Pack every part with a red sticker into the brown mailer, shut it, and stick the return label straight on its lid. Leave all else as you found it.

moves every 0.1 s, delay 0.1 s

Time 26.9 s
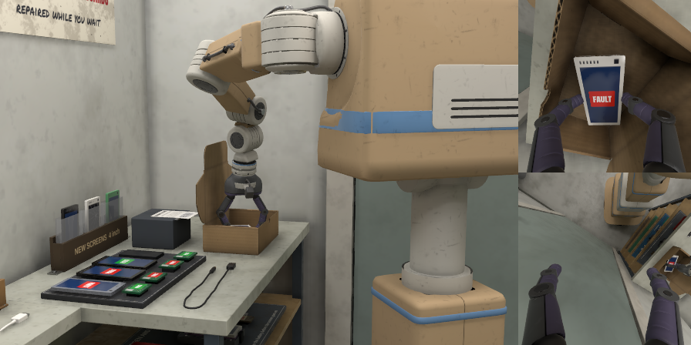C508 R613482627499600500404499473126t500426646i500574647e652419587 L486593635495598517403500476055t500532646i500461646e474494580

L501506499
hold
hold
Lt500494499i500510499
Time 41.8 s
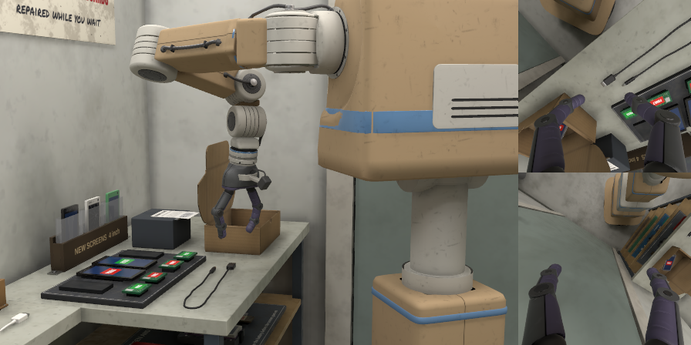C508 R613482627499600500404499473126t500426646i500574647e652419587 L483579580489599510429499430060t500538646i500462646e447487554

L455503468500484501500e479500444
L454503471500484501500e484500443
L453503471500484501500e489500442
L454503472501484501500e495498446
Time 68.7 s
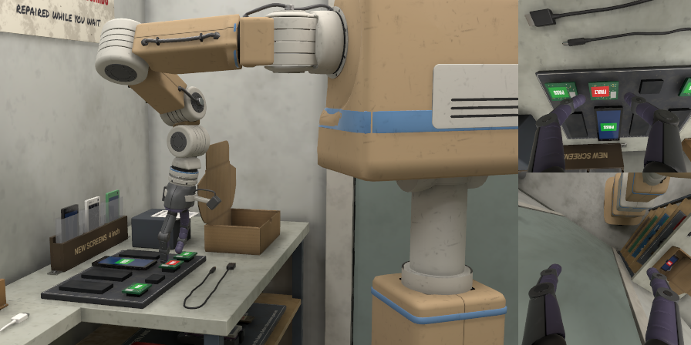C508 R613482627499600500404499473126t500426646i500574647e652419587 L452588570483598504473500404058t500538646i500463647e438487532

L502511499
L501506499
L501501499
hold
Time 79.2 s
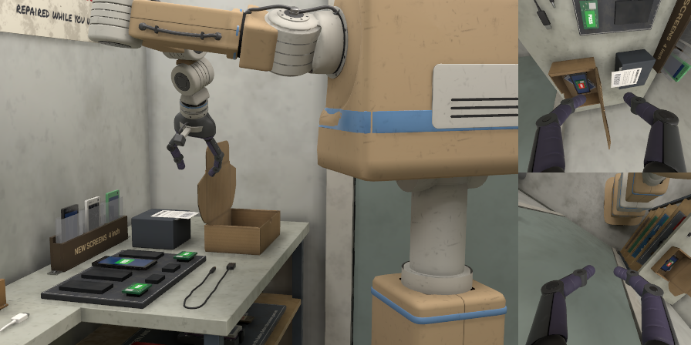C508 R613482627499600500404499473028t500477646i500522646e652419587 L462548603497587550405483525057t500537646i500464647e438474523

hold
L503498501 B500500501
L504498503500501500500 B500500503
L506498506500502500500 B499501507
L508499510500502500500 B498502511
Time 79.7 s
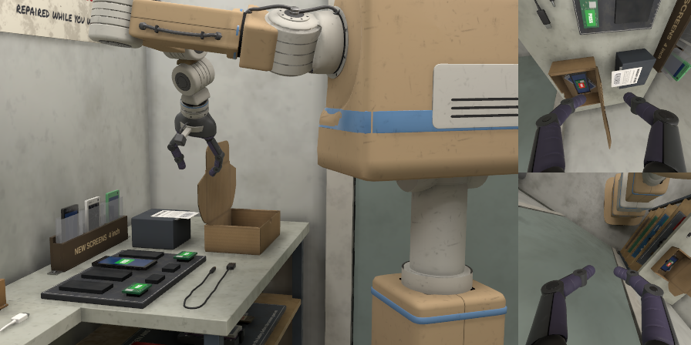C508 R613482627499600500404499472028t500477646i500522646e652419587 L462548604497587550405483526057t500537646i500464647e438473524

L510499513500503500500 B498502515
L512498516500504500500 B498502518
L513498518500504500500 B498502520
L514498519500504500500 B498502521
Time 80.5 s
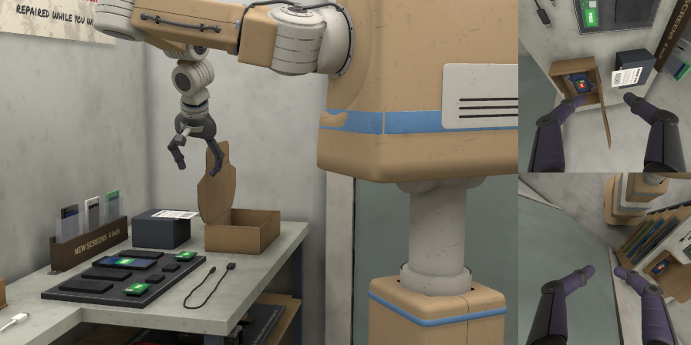C508 R601482628499600500407499462028t500477646i500522646e644419592 L462548604498587549405483525057t500537646i500464647e441470523

L512498515500504500500 B498502517
L510498512500503500500 B498502514
L507498509501502500500 B499501511
L505498505 B499500507
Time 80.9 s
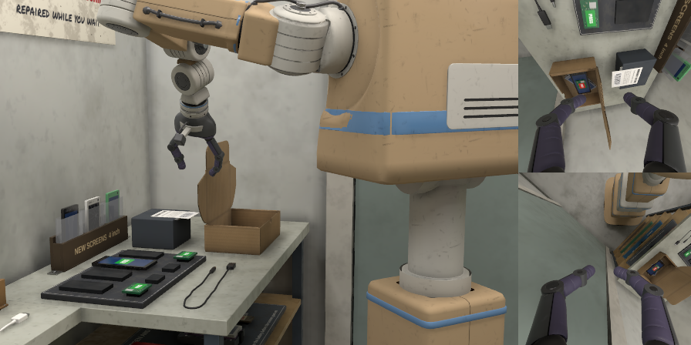C508 R595482628499600500409499458028t500477646i500522646e640419594 L462548604498587549405483526057t500537646i500464647e443468522

L503498502
L502498500 B500500501
L503498501500501501500 B500500503
L504499504 B500500505
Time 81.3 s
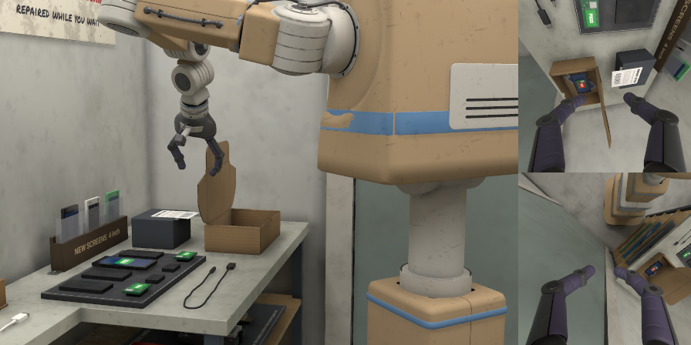C508 R594482627499600500410499456028t500477646i500522646e640419595 L462548603498587550405483525057t500537646i500464647e444468522

L505499505500501500500 B500500507
L506498506500502500500 B500501509
L507498508500503500500 B500501511
L508499509500503500500 B500500513
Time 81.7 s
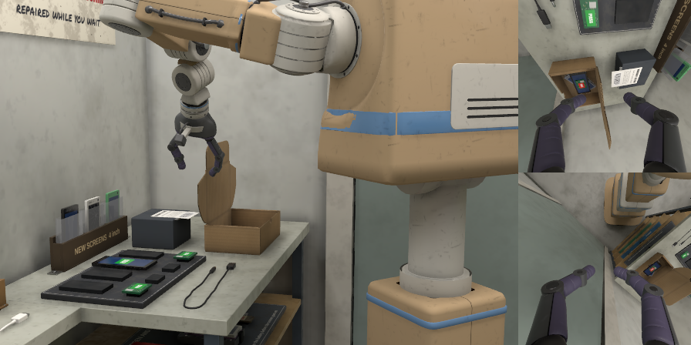C508 R592482628499600500411499455028t500477646i500522646e638419596 L462548604497587550405483525057t500537646i500464647e444468521

L509499511500503500500 B500500514
L511498513500503500500 B500500516
L512498514500503500500 B500500518
L512498514500504500500 B500501519
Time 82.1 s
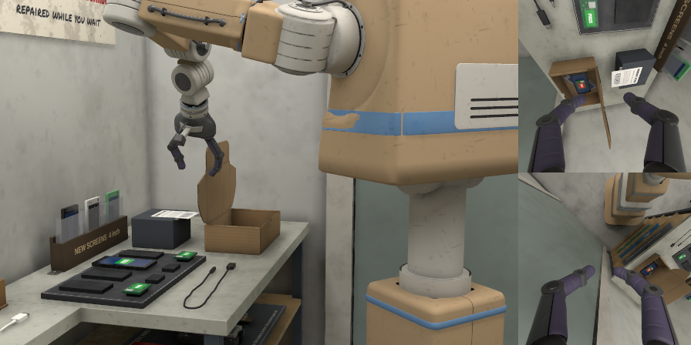C508 R588482628499600500413499451028t500477646i500522646e635419598 L462548604498587549405483526057t500537646i500464647e446468521

L513498515500504500500 B500501520
L513499516501504500500 B500500522
L513499517501504500500 B500500523
L514498517500505500500e509499519 B500501523
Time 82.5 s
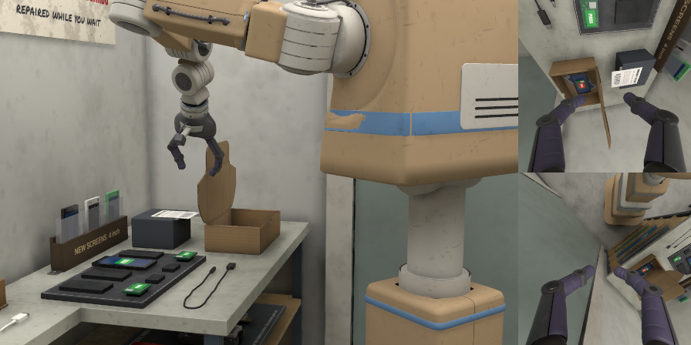C508 R581482629499600500416499446028t500477646i500522646e630419602 L462548604498587549405483525057t500537646i500464647e449468520

L515498518500505500500e510498520 B499501524
L515498518500505500500e510499520 B499500524
L515499518500505500500 B500500524
L515498519500505500500 B500501524
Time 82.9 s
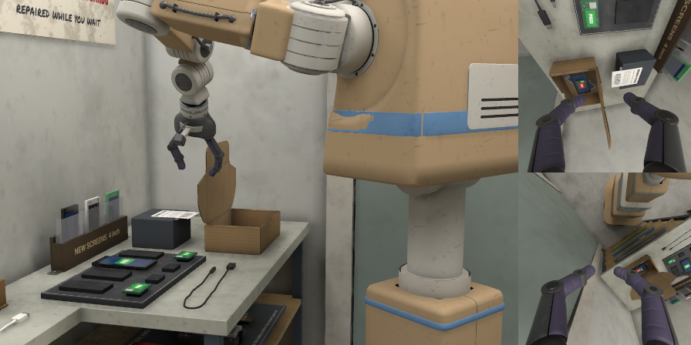C508 R575482629499600500420499441028t500477646i500522646e625419605 L462548604498587549405483525057t500537646i500464647e453467518

L514498519501505501500 B500501524
L513498517501504501500 B500500524
L513499516500504500500 B500500523
L514499516500504500500 B500501522
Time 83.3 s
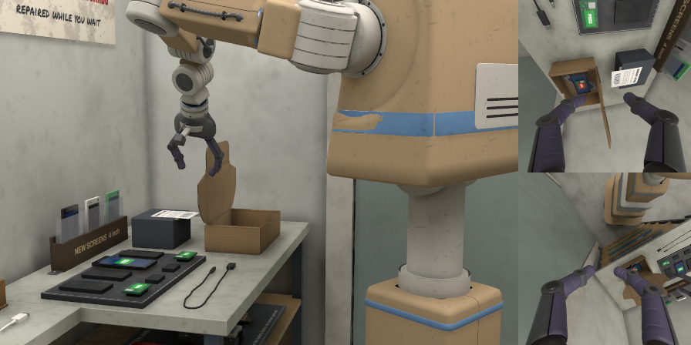C508 R566482628499600500425499434028t500477646i500522646e619419608 L462548604497587549405482525057t500537646i500464647e457468517

L513498516500504500500 B500501521
L512498515501504500500 B500500520
L511498514501504500500 B500500519
L511499513500504500500 B499500518
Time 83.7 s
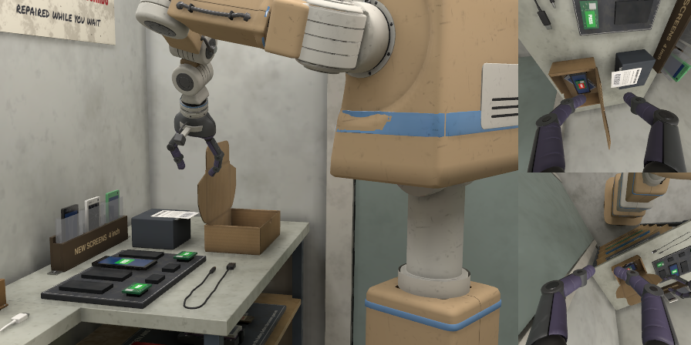C508 R560482627499600500429499430028t500477646i500522646e614419611 L462548604497587549405483525057t500537646i500464647e461469516

L510499512500503500500 B499500516
L509498510500503500500 B500500514
L508498508 B500501512
L506499507500502500500 B500501511
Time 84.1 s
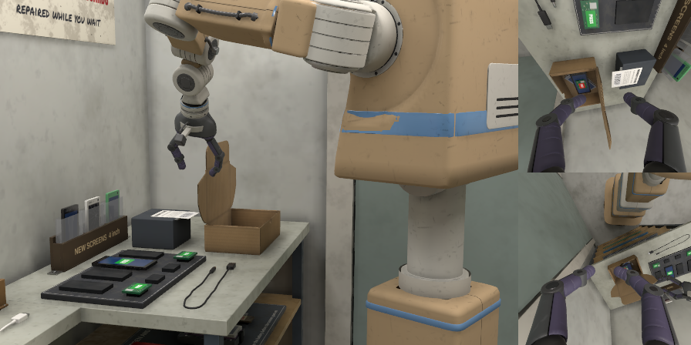C508 R555482626499600500433499426028t500477646i500522646e610419612 L462548603498587549405483526057t500537646i500464647e465470516

L505499505 B500500509
L504498504501501500500 B500500507
L504498502 B500500504
hold
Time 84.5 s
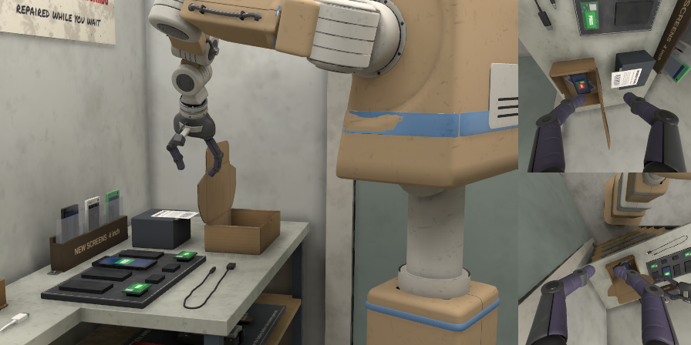C508 R552482625499600500435499424028t500477646i500522646e607419613 L462548603498587549405483525057t500537646i500464647e467470515

L501499499
hold
hold
hold
R500500499500499500500
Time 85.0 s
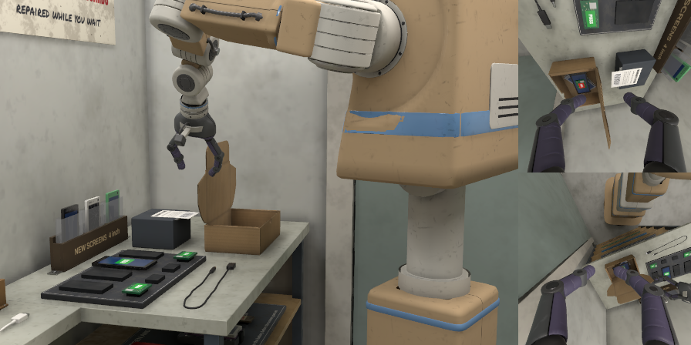C508 R552482625499600499435499424028t500477646i500522646e607419613 L462548603498587550405483525057t500537646i500464647e467470515

R497502500501496500500
R491507503502489501500e490506508
R483513506502481502500e485510514
R476519509503473503500e481515519
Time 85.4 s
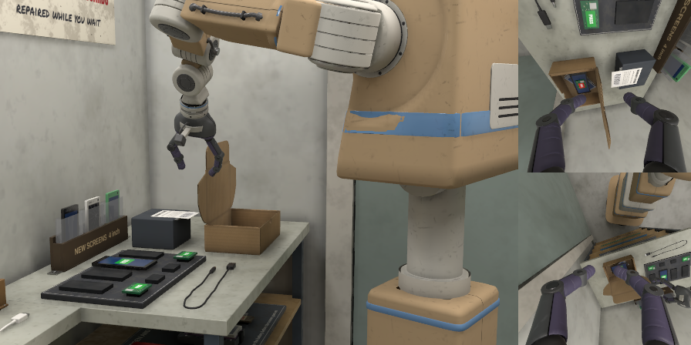C508 R549484626498600501444500417028t500477646i500522646e605420614 L462548603497587550405483525057t500537646i500464647e467470515

R468525510504467504500e477520523
R462530509505462506500e475526527
R457533508505458508500e474532529
R453536508506455510500e474539530
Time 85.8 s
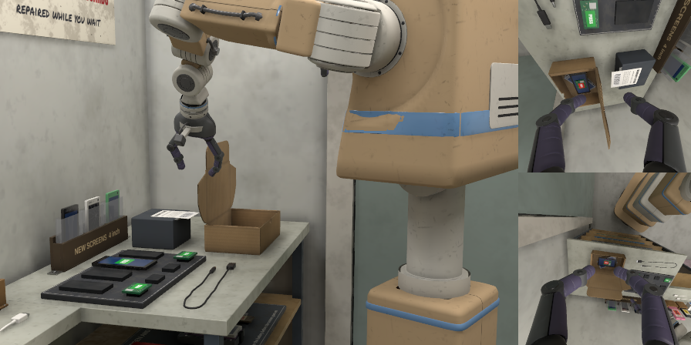C508 R534496631491599504491503400028t500477646i500522646e596427623 L462548603497587550405483525057t500537646i500464647e467470515

R451538508508456512500e476544530
R451539508509458514500e479549529
R454539509511461515500e482554527
R460539512513466514500e488556524
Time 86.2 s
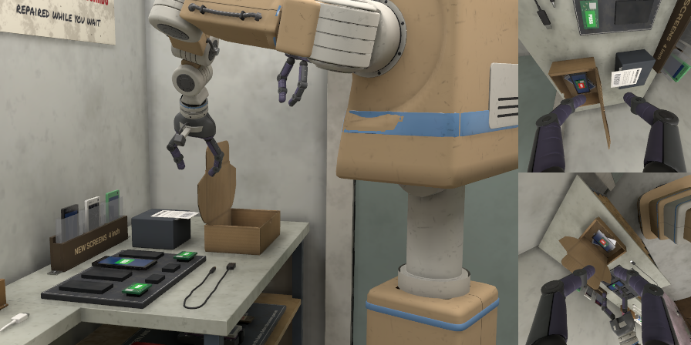C508 R512513635472596503550518415028t500477646i500522646e586445635 L462548603497587550405483525057t500537646i500464647e467470515

R465539516515470513500e490558520
R473539521516475511500e496559517
R482538525516480509500e500556513
R491538526516485506500e502551509
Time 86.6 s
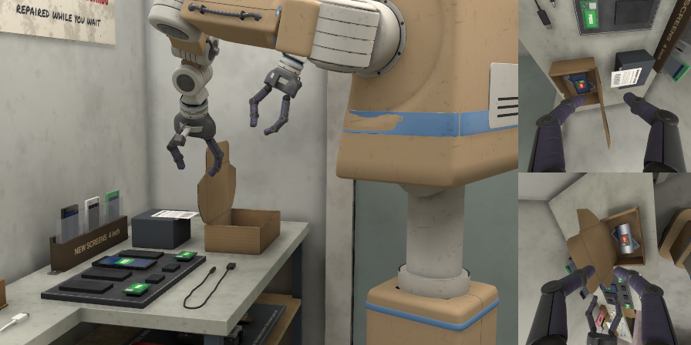C508 R498529643455589508574542448028t500477646i500522646e582469644 L462548603497587550405483525057t500537646i500464647e467470515

R499536527516489503500e504547506 Le501501502
R504533525514491500500e506542503
R508528522512494498500e506533501
R509522517510496498500e505524500
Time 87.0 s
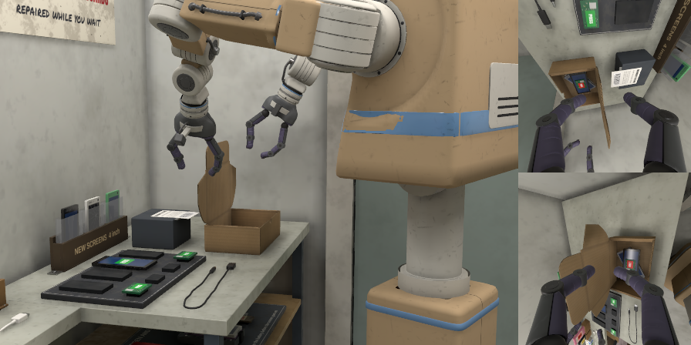C508 R498545655451585518580552471028t500477646i500522646e584488647 L462548603497587550405483525057t500537646i500464647e467470515

R507514510507498498500e502515499
R504506504e500507499
R502501500501500500500
hold
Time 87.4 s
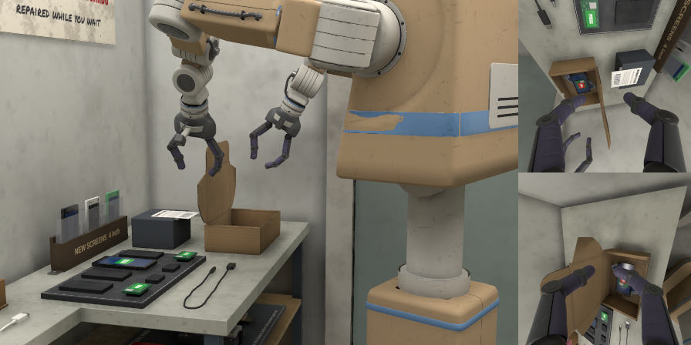C508 R500551660453585524582552477028t500477646i500522646e585495647 L462548603497587550405483525057t500537646i500464647e467470515

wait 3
R500497498
hold
hold
R501498498
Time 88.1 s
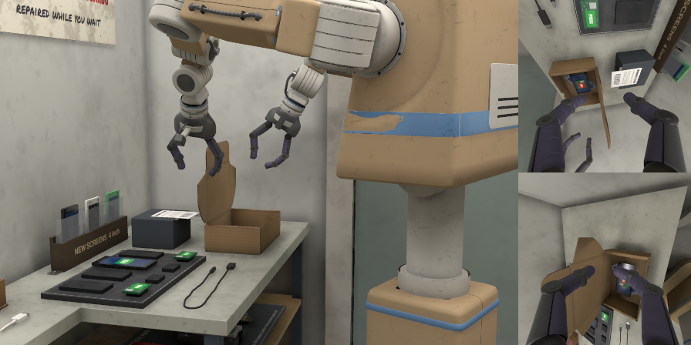C508 R500550660453585524582552477028t500477646i500522646e585495647 L462548603497587550405483525057t500537646i500464647e467470515

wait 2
R494492503t500501500i500498500 L503504504t500489500i500511500
R485486508t500505499i500492498 L504510509500501500500t500488500i500512500
R476484512t500502500i500497500 L504516511t500488500i500512500
R470485514501499501500t500506498i500491497 L504519510t500499500i500502500
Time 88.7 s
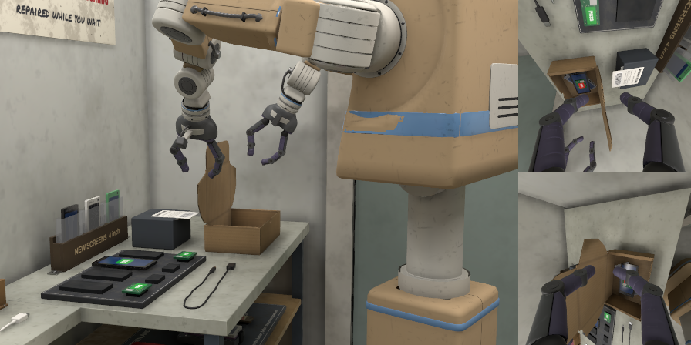C508 R497548662453585523582552477024t500479646i500519646e582493646 L463551606498587549405483525042t500529646i500471647e468472518

R468497513t500499501i500503502 L503517508500500501500t500495499i500508498
R470511511i500504501 L502513505t500499500i500502500
R480521508 L502506502t500494499i500508498
R491524504 Lt500497501i500502501
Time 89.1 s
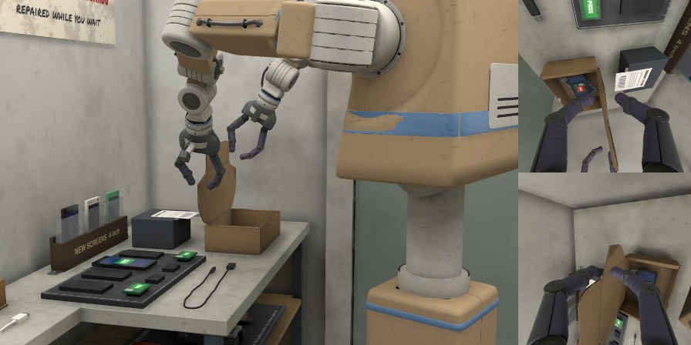C508 R483548668452585523582552478021t500480646i500518646e569487636 L464558610498587549405483526028t500523646i500478646e471477523

R499524502 Lt500497499i500504499
R502519501501501501500 L502499499t500501500i500498501
R503512499 Lt500501500i500499500
Li500499501
